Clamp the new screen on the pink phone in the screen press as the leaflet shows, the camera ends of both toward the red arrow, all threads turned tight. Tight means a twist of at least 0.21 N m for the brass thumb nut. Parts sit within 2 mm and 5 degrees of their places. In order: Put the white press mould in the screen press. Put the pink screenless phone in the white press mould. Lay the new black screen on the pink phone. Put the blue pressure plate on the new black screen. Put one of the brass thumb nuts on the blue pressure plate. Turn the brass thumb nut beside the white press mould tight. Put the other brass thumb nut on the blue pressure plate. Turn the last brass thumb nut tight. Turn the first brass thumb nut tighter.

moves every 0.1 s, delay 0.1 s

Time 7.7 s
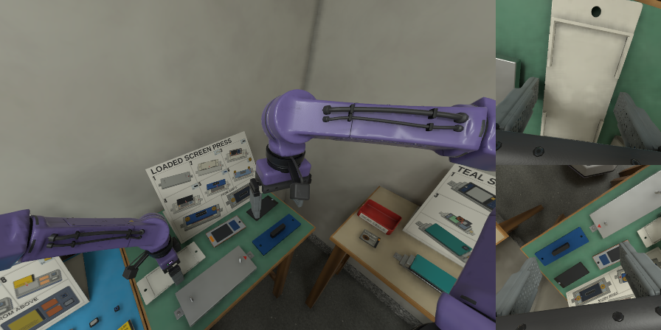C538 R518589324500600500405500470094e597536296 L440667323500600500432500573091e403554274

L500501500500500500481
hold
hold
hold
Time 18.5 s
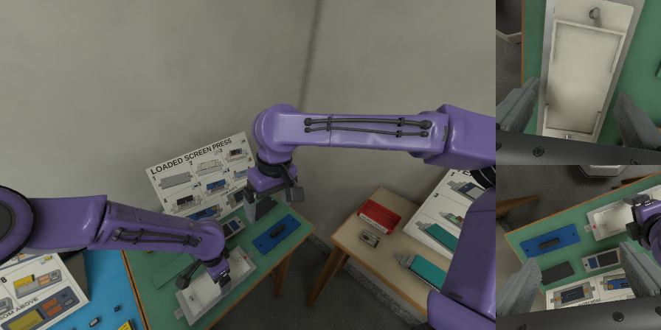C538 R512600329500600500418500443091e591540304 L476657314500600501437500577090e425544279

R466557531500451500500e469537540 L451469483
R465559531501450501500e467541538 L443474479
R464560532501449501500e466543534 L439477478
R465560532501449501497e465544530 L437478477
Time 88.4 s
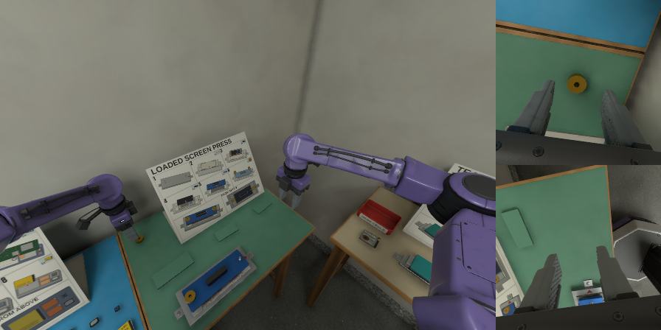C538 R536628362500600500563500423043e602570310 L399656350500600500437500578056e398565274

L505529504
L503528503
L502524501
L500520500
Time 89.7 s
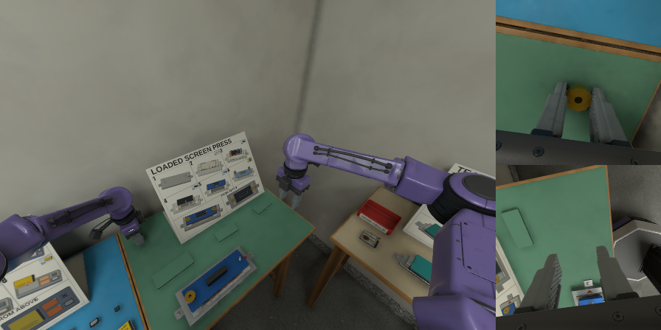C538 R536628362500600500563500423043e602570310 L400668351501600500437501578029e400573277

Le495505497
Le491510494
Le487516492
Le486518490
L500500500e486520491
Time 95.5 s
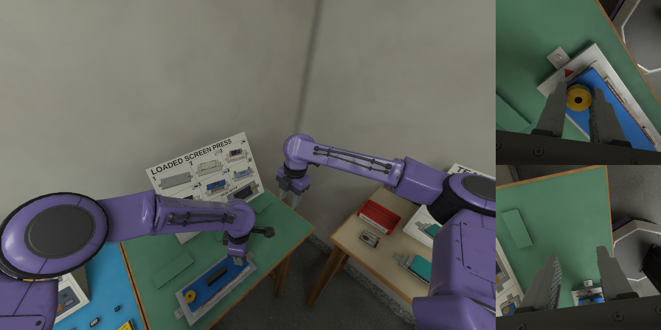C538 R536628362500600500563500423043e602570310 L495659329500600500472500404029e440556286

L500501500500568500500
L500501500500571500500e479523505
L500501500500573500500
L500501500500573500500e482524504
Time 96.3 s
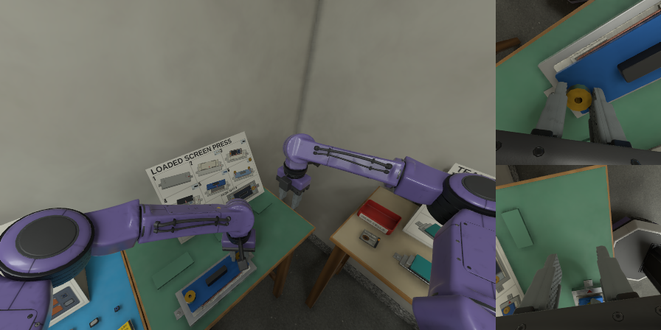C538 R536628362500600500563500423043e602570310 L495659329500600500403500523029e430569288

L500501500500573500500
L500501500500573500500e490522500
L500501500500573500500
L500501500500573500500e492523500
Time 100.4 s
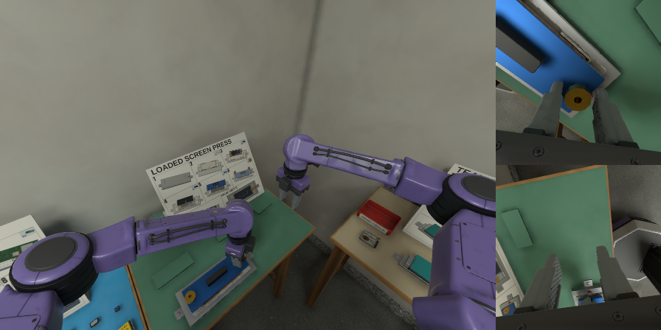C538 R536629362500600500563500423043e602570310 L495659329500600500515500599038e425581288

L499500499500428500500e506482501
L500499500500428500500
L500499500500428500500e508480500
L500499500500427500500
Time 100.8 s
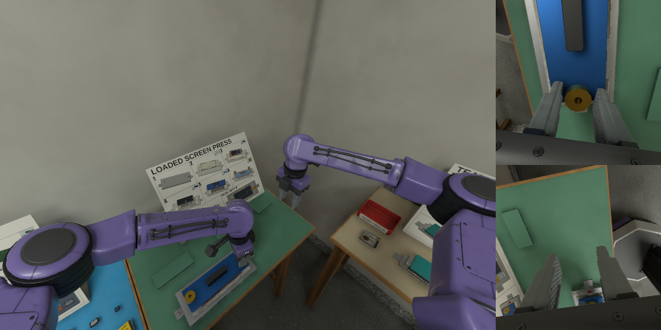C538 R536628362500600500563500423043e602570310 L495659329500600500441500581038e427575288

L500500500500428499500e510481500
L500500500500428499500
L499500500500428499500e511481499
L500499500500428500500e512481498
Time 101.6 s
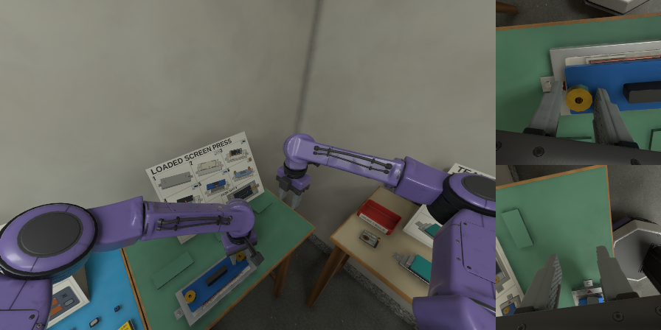C538 R536628362500600500563500423043e602570310 L495659329500600500418500443038e435562287

L499500500500455500500
L500499500500472500500e506493498
L500500500500487500482
L500500500500507500500
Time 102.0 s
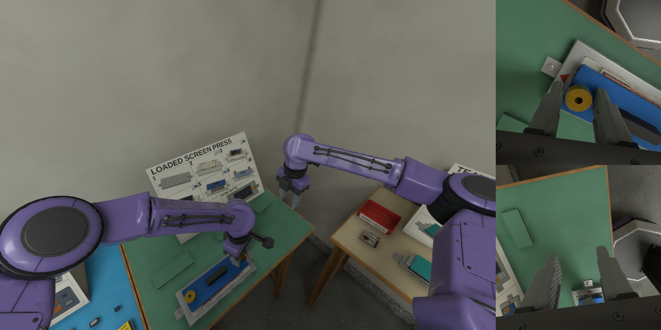C538 R536628362500600500563500423043e602570310 L495659329500600500453500411038e438558286

L500500500500525500500
L500500500500545500500e488513503
L500500500500559500500
L500500500500567500500e482522504
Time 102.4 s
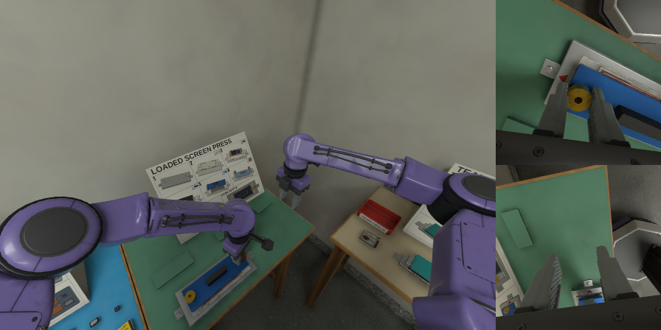C538 R536628362500600500563500423043e602570310 L495659329500600500431500427027e435561287

L500500500500571500490
L500500500500572500500e484524503
L500500500500573500500
L500500500500573500500e487525502
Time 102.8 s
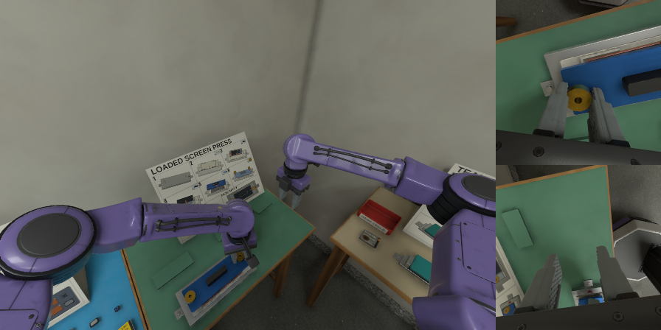C538 R536628362500600500563500423043e602570310 L495659329500600500400500494027e431568288

L500500500500573500500
L500500500500573500500e490523501
L500500500500573500500
L500500500500573500500e492522500
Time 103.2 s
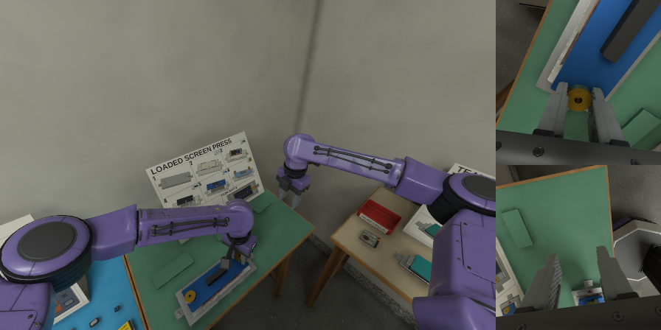C538 R536628362500600500563500423043e602570310 L495659329500600500425500566027e427575288

L500500500499573500500
L500500500500573500500e494521499
L500500500500573500500
L500500500500573500500e494521498
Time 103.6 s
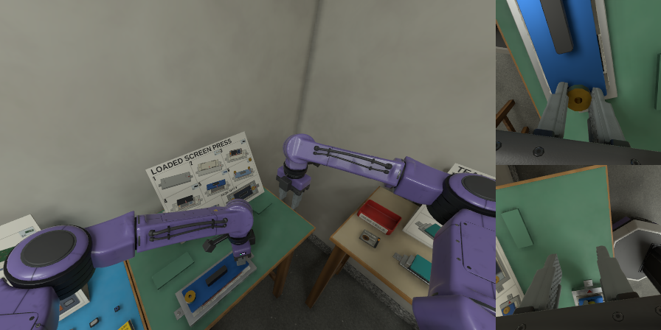C538 R536628362500600500563500423043e602570310 L495659329500600500494500600027e425581288

L500500500500573500500
L500500500500573500500e497521498
L500500500500573501500
L500500500500573500500e499519498
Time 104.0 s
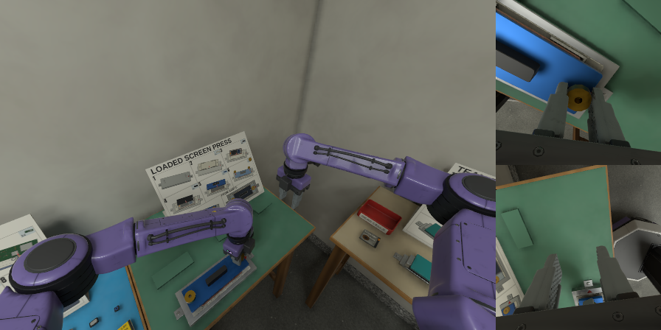C538 R536628362500600500563500423043e602570310 L495659329500600500566500575027e423587287

L500500500500573500500
L500500500500574500500e498517497
L500500500500574500500e501517498
L500500500500573500500
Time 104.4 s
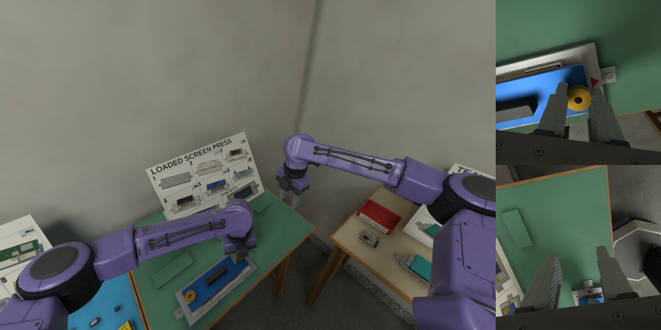C538 R536628362500600500563500423043e602570310 L495659329500600500600500506027e423592287

L500500500500571500500e501517497
L500500500500560500500
L500500500501546500500
L500500500501529500500
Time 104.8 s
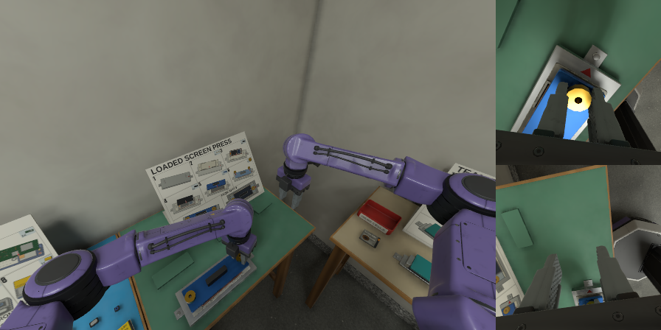C538 R536628362500600500563500423043e602570310 L495659329500600500579500439027e423596286

hold
hold
hold
hold
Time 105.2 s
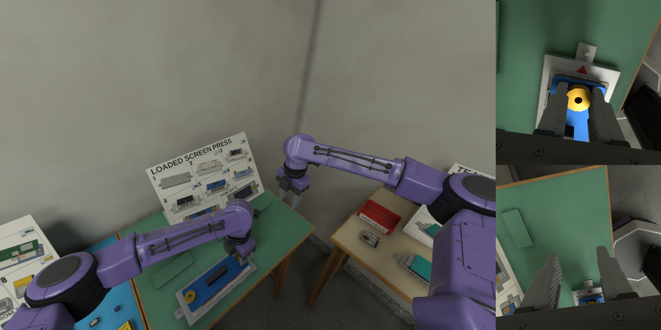C538 R536628362500600500563500423043e602570310 L495659329500600500566500425027e423597286

hold
L500500500500496500511
L500500500500491500500
L500500500500480500500e501498501
L500500500500468500500
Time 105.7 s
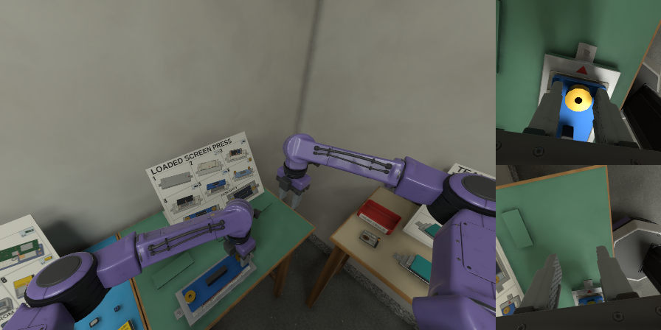C538 R536628362500600500563500423043e602570310 L495659329500600500570500428038e423596286

L500500500500453500500e501493502
L500500500500442500500
L500500500500434500500e501487503
L500500500500430500500e501486503
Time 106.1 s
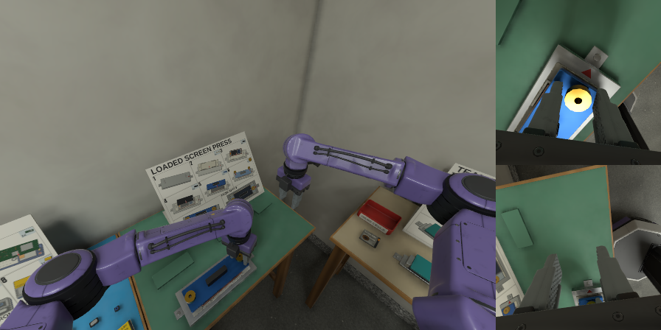C538 R536628362500600500563500423043e602570310 L495659329500600500595500470038e423593286

L500500500500428500500
L500499500500428500500e502484503
L499499500500428501500e502485502
L500499499500428500500
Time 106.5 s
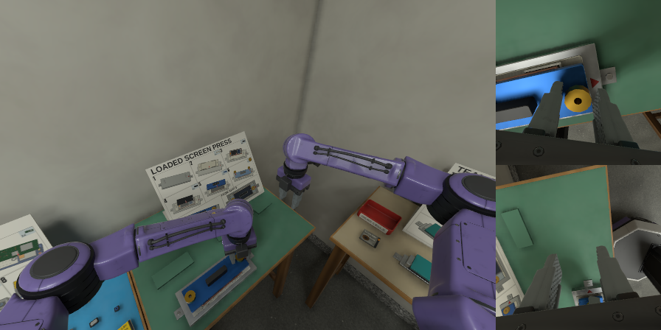C538 R536628362500600500563500423043e602570310 L495659329500600500590500545038e423588287

L500500500500428500500e503483502
L500500500500428500500
L500500500500428500500e504482502
L499499500500428500500
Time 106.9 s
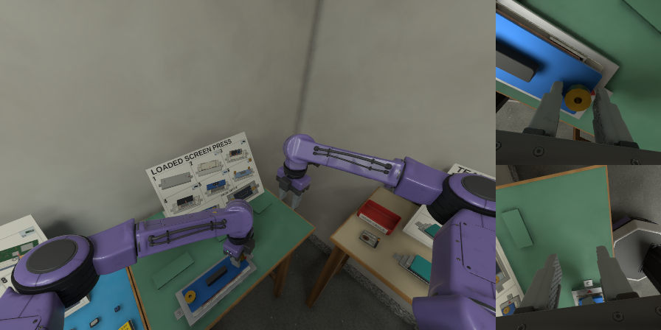C538 R536629362500600500563500423043e602570310 L495660329500600500533500594038e425583288

L499500500500428500500e504484501
L500499500500428500500
L500500500500428500500e507484501
L500500500500428500500
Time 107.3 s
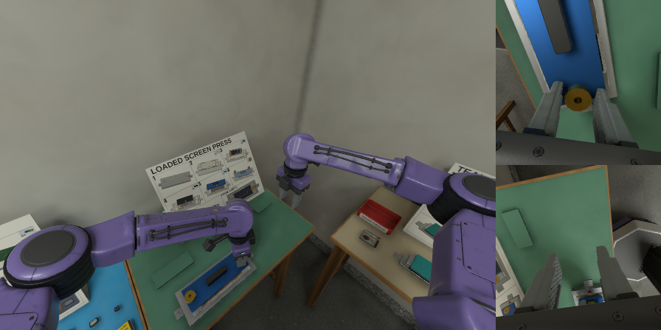C538 R536628362500600500563500422043e602570310 L495659329500600500458500591038e426577288

L500500500500428500500e509481500
L500499500500428500500
L500499500500428499500e509480499
L499499500500427499500
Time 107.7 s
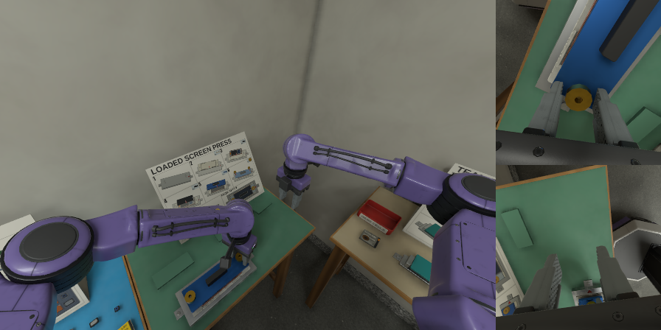C538 R536628362500600500563500423043e602570310 L495659329500600500406500535038e430570288

L500500499500427499500e511480498
L500500500500428500500
L500500500500428500500e514480497
L500499500500428500500
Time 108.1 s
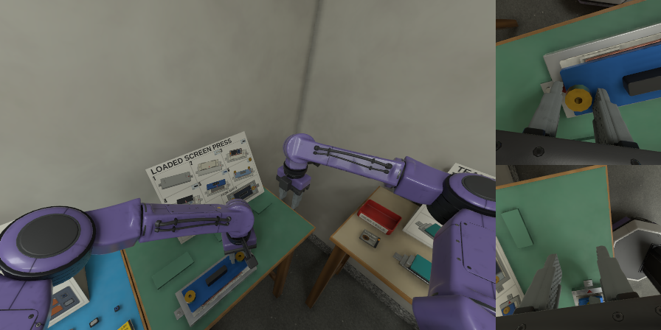C538 R536628362500600500563500423043e602570310 L495659329500600500409500459038e434564288

L499499500500428500500e517480496
L499500500500430500500
L499500500500441500500
L500500500500455500500e513489497
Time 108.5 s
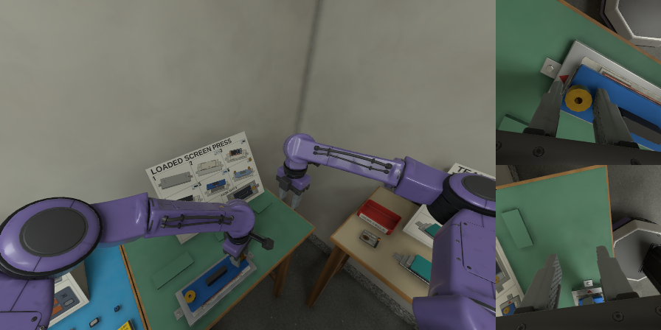C538 R536628362500600500563500423043e602570310 L495659329500600500462500407038e439557286

L500499500500472500500
L500499500500487500482
L500500500500507500500
L500500500500526500500
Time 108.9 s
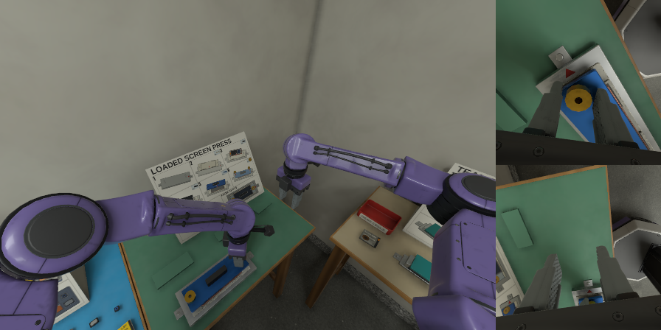C538 R536628362500600500563500423043e602570310 L495659329500600500492500400027e441556286

L500500500500545500500e486513504
L500500500500559500500
L500500500500567500500e480521505
L500500500500571500490
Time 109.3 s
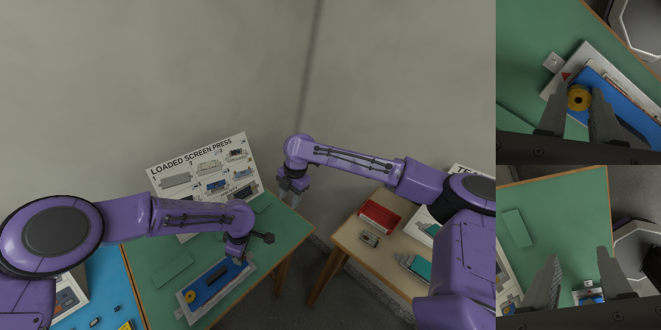C538 R536628362500600500563500423043e602570310 L495659329500600500448500414027e437560287

L500500500500572500500e481524504
L500500500500573500500
L500500500500573500500e483524502
L500500500500573500500
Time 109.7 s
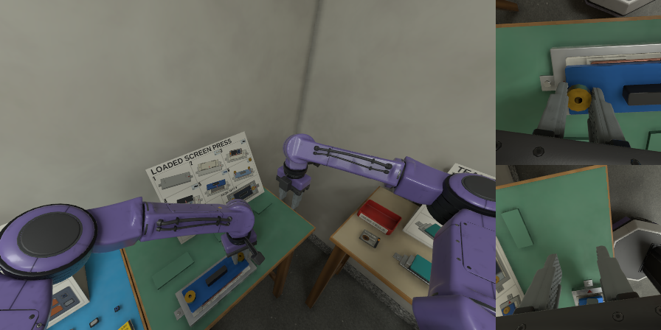C538 R536628362500600500563500423043e602570310 L495659329500600500403500475027e431567288

L500500500500573500500e489523502
L500500500500573500500
L500500500499573500500e490522500
L500500500500573500500
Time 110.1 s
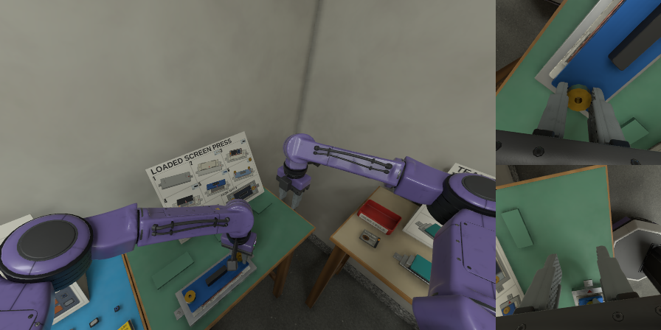C538 R536628362500600500563500423043e602570310 L495659329500600500414500551027e428574288

L500500500500573500500e492523500
L500500500500573500500
L500500500500573500500e494522499
L500500500500573500500
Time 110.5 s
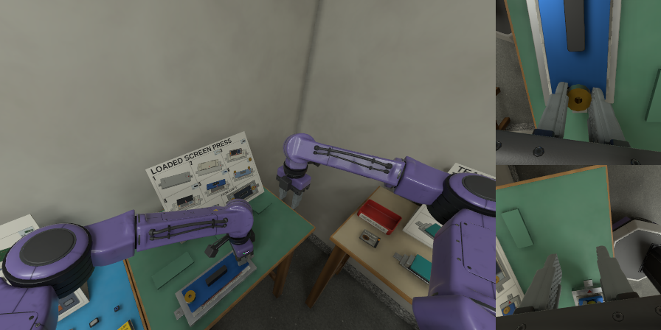C538 R536628362500600500563500423043e602570310 L495659329500600500475500597027e425580288

L500500500500573500500e495520498
L500500500500573500500
L500500500500573501500e498521498
L500500500500573501500
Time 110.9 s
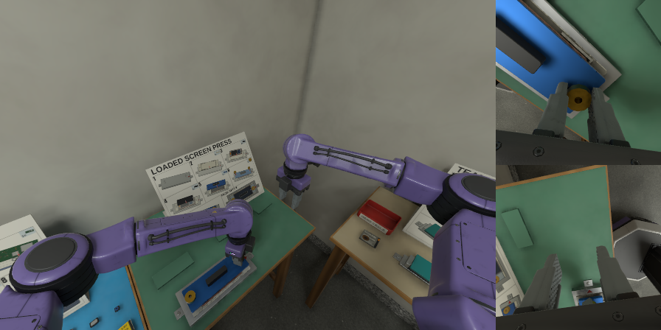C538 R536628362500600500563500423043e602570310 L495659329500600500550500586027e424586287

L500500500500573501500e498519497
L500500500500573500500
L500500500500573500500e498516497
L500500500500574500500e499516497
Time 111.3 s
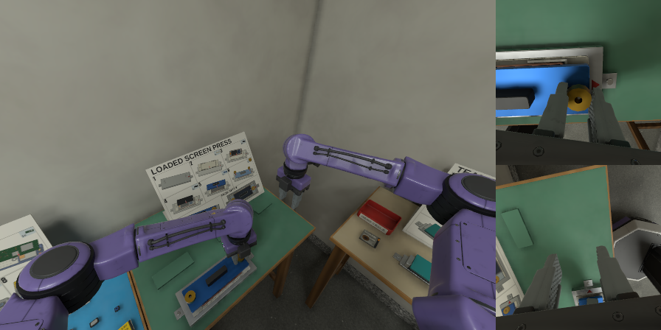C538 R536628362500600500563500423043e602570310 L495659329500600500597500526027e423591287

L500501500500574500500
L500500500500571500500e501517497
L500500500500560500500
L500500500500546500500
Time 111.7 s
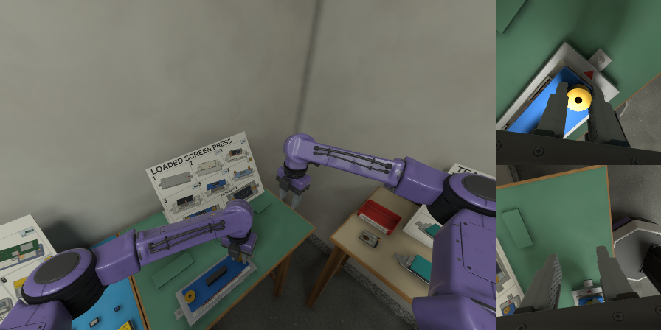C538 R536628362500600500563500423043e602570310 L495659329500600500587500450027e423596286

L500500500500529500500
hold
hold
hold
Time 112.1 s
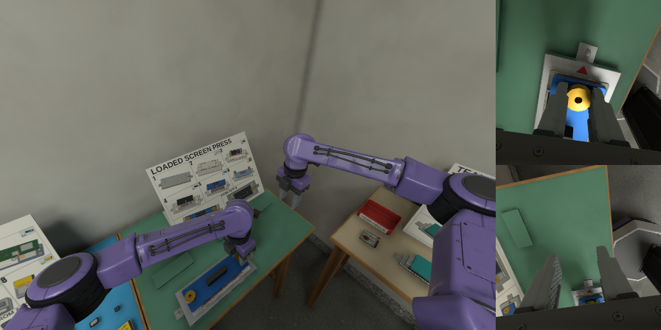C538 R536628362500600500563500423043e602570310 L495659329500600500567500425027e423597286

hold
hold
L500500500500496500511
L500500500500491500500
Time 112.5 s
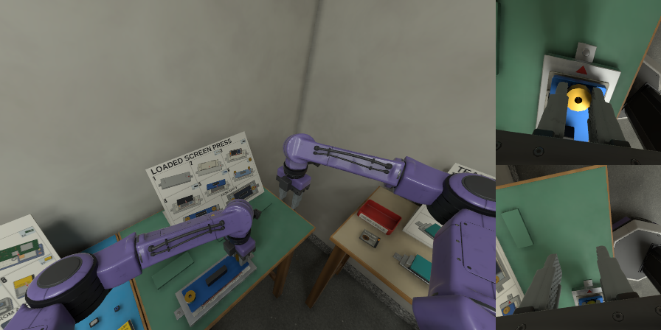C538 R536628362500600500563500423043e602570310 L495659329500600500566500425038e423597286

L500500500500480500500e501498501
L500500500500468500500
L500500500500453500500e501493502
L500500500500442500500
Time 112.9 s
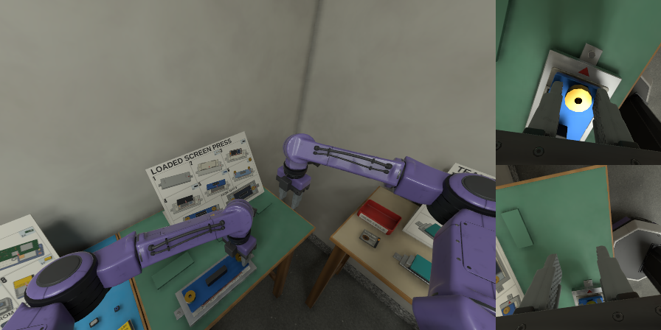C538 R536628362500600500563500423043e602570310 L495659329500600500585500447038e423596286

L500500500500434500500e501487503
L500500500500430500500
L500500500500428500500e502487503
L500500500500428500500
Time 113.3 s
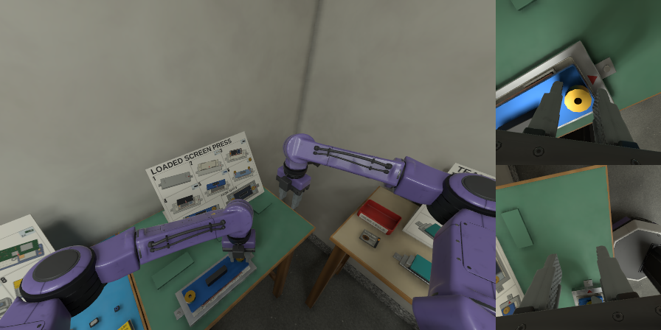C538 R536628362500600500563500423043e602570310 L495659329500600500599500517038e423591287

L499500500500428500500e501486502
L500499500500428500500
L500499499500428500500e502484502
L500499500500428500500
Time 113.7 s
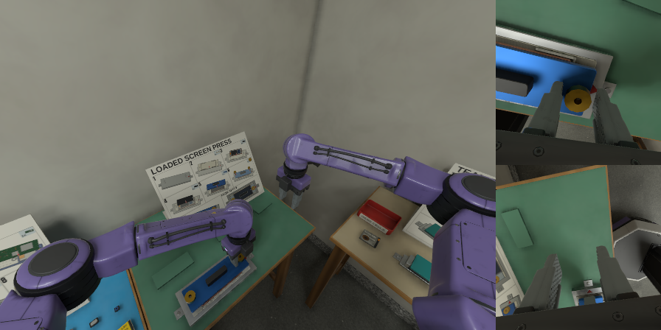C538 R536628362500600500563500423043e602570310 L495659329500600500559500581038e424586288

L500500500500428500500e504484502
L500500500500428500500
L500500500500428500500e505482501
L499499500500428500500
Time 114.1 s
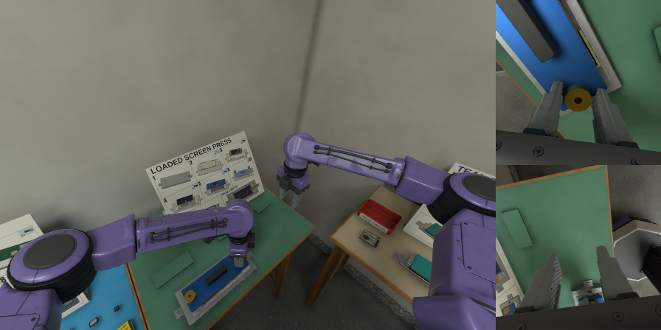C538 R536628362500600500563500423043e602570310 L495659329500600500485500599038e425580288

L500499500500428500500e507482501
L499500500500428500500
L500500500500428500500e507483500
L500500500500428500500
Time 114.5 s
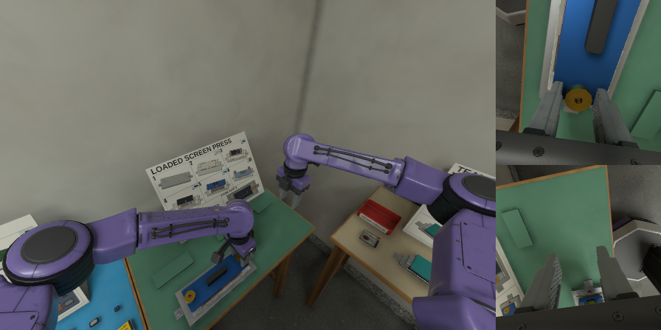C538 R536628362500600500563500423043e602570310 L495659329500600500420500561038e428574288

L500500499500428499500
L499500500500427499500e510479499
L499499500500427500500
L500499500500428500500e514480498
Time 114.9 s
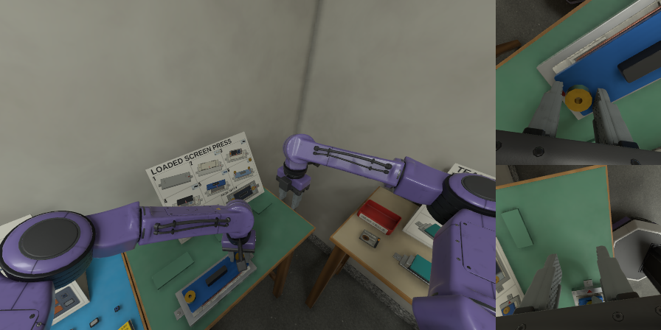C538 R536628362500600500563500423043e602570310 L495660329500600500401500487038e431568288

L500499500500428500500
L500500500500428500500e514480496
L500500500500428500500
L500500500500430500500e517482496
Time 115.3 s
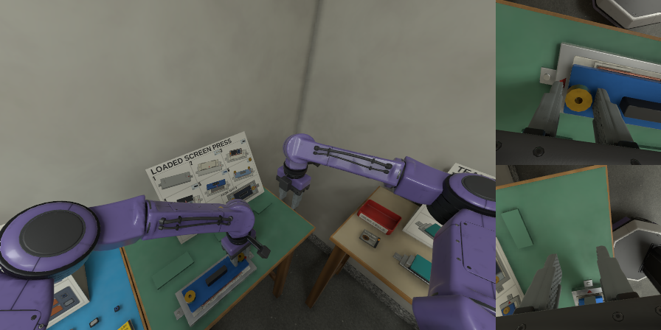C538 R536628362500600500563500423043e602570310 L495659329500600500438500421038e436561287

L500499500501441500500
L500499500501455500500
L499499500500472500500
L499500500500487500482
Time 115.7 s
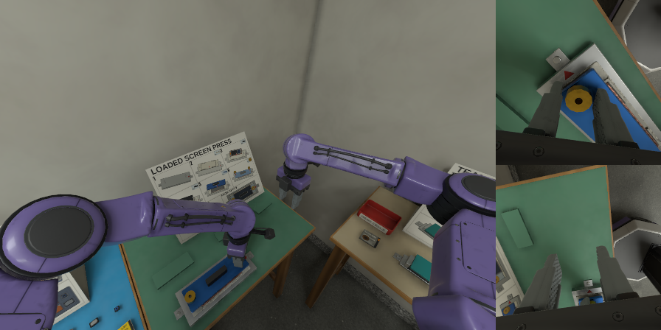C538 R536628362500600500563500423043e602570310 L495659329500600500488500401038e441557286

L500500500500507500500
L500500500500526500500e490510503
L500500500500545500500
L500500500500558500500
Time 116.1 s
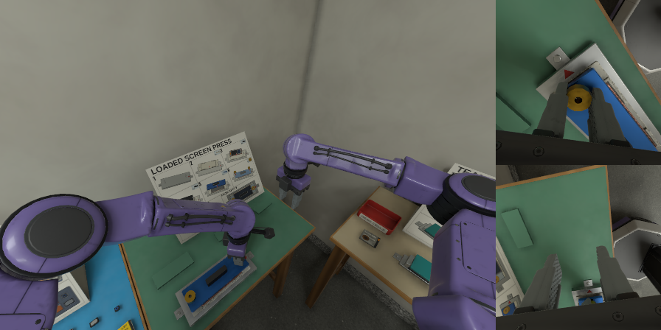C538 R536628362500600500563500423043e602570310 L495659329500600500471500404027e439558286

L500500500500567500500e481521505
L500500500500571500490
L500500500500572500500e481525504
L500500500499573500500
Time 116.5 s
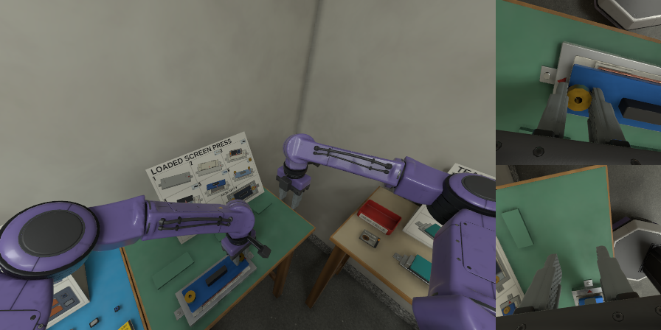C538 R536628362500600500563500423043e602570310 L495660329500600500415500448027e433564288

L500500500499573500500e484525502
L500500500499573500500
L500500500500573500500e487523501
L500500500500573500500
